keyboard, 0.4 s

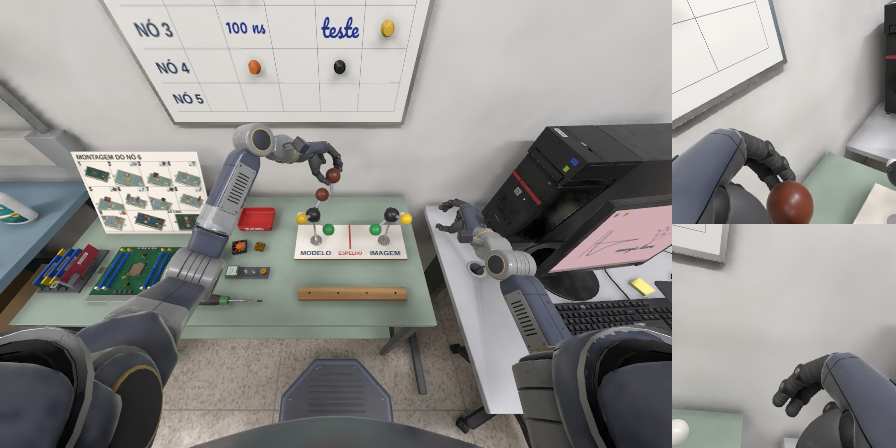R 326 535 433, -35 75 56, 33 -46 82, 41, tips 15 19 124, 24 75 126, 6 74 126, -10 40 66, -21 39 60. L -11 425 500, 45 89 -6, -52 21 -83, 38, tips 14 -21 124, 24 -73 125, 6 -73 125, -10 -43 55, -22 -42 51. Base. Head 0 53. Camera 1512, 0 80 61, 100 0 0

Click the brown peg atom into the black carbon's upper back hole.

L> d58 w24 k9 q9 l11 x15
